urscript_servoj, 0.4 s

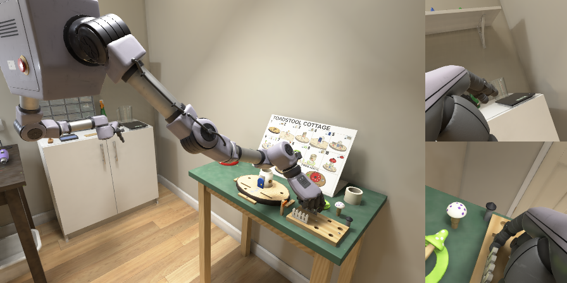R joints 23 31 40 -11 -60 111, 447 -696 42, 25 -8 -97, -37 -93 -2, 33, tips 14 12 124, 23 77 125, 5 44 70, -11 40 62, -27 38 56. L joints -10 24 100 127 44 -80, 500 453 108, 65 29 -70, -40 -66 -64, 96, tips 15 12 123, 26 -105 124, 5 -106 125, -16 -106 122, -40 -102 103. Torso joints 640. Base. Camera -332 -788 528, 79 52 -33, 55 -83 1
servoj([0.4028, 0.5384, 0.7003, -0.1928, -1.0536, 1.9316]) # right
rq_move(166) # right
set_thumb([0.014, 0.012, 0.124]) # right
set_index([0.023, 0.077, 0.125]) # right
set_middle([0.005, 0.044, 0.070]) # right
set_ring([-0.011, 0.040, 0.062]) # right
set_little([-0.027, 0.038, 0.056]) # right
servoj([-0.1724, 0.4144, 1.7404, 2.2174, 0.7730, -1.4049]) # left
rq_move(0) # left
set_thumb([0.015, 0.012, 0.123]) # left
set_index([0.026, -0.105, 0.124]) # left
set_middle([0.005, -0.106, 0.125]) # left
set_ring([-0.016, -0.106, 0.122]) # left
set_little([-0.040, -0.102, 0.103]) # left
set_torso([0.640])
set_base([0.000, 0.000, 0.0000])

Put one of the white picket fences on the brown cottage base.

servoj([0.3707, 0.5578, 0.7883, -0.1604, -1.1128, 1.9164]) # right
rq_move(207) # right
set_thumb([0.016, 0.027, 0.122]) # right
set_index([0.022, 0.063, 0.123]) # right
set_middle([0.005, 0.044, 0.066]) # right
set_ring([-0.011, 0.041, 0.058]) # right
set_little([-0.027, 0.038, 0.053]) # right
set_base([0.000, 0.000, 0.0001])
